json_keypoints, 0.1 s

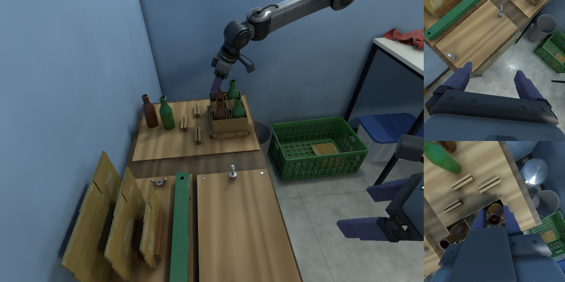R 320 -484 124, 26 -29 -92, -75 -66 0, 40. L 446 144 214, 10 -55 -83, -99 -10 -5, 94. Base. Camera 759 192 593, -37 -63 -68, -83 56 -7
{"right": {"points": [289.6, -449.5, 234.8, 343.0, -463.8, 124.1, 297.9, -504.0, 124.0]}, "left": {"points": [433.8, 210.1, 313.6, 388.9, 138.3, 211.3, 502.2, 149.4, 217.2]}, "base": [0.0, 0.0, 0.000]}

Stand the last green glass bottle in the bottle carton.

{"right": {"points": [289.6, -449.7, 246.9, 343.0, -463.8, 136.2, 297.9, -504.0, 136.0]}, "left": {"points": [433.8, 210.1, 313.7, 388.9, 138.3, 211.3, 502.2, 149.5, 217.3]}, "base": [0.0, -0.1, 0.000]}
